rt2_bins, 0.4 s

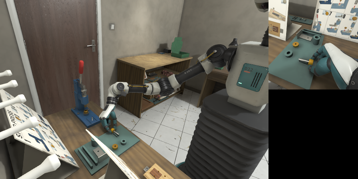R 554 -391 26, -8 49 -87, 99 15 -1, 7, tips 15 30 124, 17 62 125, 7 43 71, -10 40 63, -21 39 57. Base. Camera 845 147 559, -56 -71 -42, -80 60 7

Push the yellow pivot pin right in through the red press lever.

0 128 127 139 128 128 126 255 128 128 128 128 128 128 128 128 125 128 128 126 128 129 125 128 128 128
